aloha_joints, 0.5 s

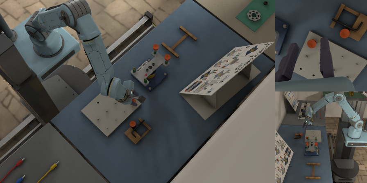R joints 73 36 -26 101 54 45 79, 109 -594 965, 32 -41 -85, -80 -60 -1, 41. Torso joints 500. Base. Camera -267 -945 2387, 28 25 -93, 70 -72 2
[1.278, 0.630, -0.458, 1.759, 0.935, 0.782, 1.376, 0.56, 0.500, 0.000, 0.000, 0.000]

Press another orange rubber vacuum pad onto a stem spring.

[1.492, 0.790, -0.345, 1.743, 1.201, 0.700, 1.115, 0.56, 0.500, 0.000, 0.000, 0.000]
